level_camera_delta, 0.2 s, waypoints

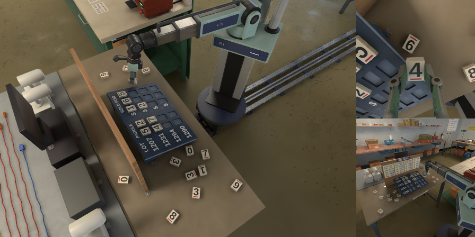R -256 989 875, -19 98 -11, 4 12 99, 33. Base. Camera 1100, 0 85 53, 100 0 0

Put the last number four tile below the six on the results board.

R539490400508441516467 B500500500
